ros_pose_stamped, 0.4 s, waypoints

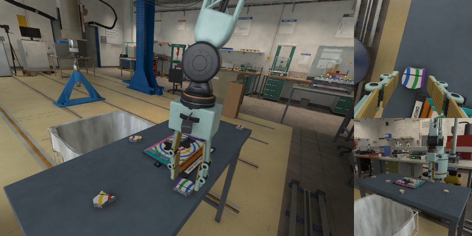R 620 208 904, 0 0 -100, 99 16 0, 70. Camera 423 563 1258, 54 -75 -37, -78 -62 9
pose: {position: {x: 0.6202, y: 0.2084, z: 0.9038}, orientation: {x: 0.649, y: 0.761, z: -0.002, w: 0.000}}
gripper: {position: 0.0697}

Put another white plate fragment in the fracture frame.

pose: {position: {x: 0.6207, y: 0.2083, z: 0.8873}, orientation: {x: 0.649, y: 0.761, z: -0.001, w: 0.001}}
